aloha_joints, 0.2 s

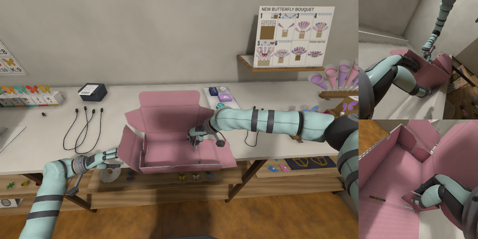R joints 76 57 -82 99 102 -41 -4, 500 -105 865, 0 0 -100, 38 92 0, 0, tips 12 32 104, 18 40 105, 7 42 104. L joints 11 23 10 93 141 -96 -51, 426 197 880, 20 -79 -58, -15 56 -82, 57, tips 13 -4 104, 18 -73 105, 3 -74 105. Torso joints 240. Base. Camera 143 -5 1369, 71 -6 -70, -7 -100 1
[0.196, 0.397, 0.171, 1.624, 2.459, -1.671, -0.892, 0.70, 0.013, -0.004, 0.104, 0.018, -0.073, 0.105, 0.003, -0.074, 0.105, 1.332, 0.998, -1.438, 1.724, 1.782, -0.723, -0.066, 0.00, 0.012, 0.032, 0.104, 0.018, 0.040, 0.105, 0.007, 0.042, 0.104, 0.240, 0.000, 0.000, 0.000]

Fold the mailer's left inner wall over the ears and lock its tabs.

[0.263, 0.359, 0.142, 1.661, 2.371, -1.599, -0.842, 0.71, 0.013, -0.004, 0.104, 0.018, -0.074, 0.105, 0.003, -0.075, 0.105, 1.317, 0.989, -1.440, 1.708, 1.786, -0.719, -0.087, 0.00, 0.017, 0.063, 0.087, 0.015, 0.020, 0.093, 0.004, 0.034, 0.099, 0.240, 0.000, 0.000, 0.000]
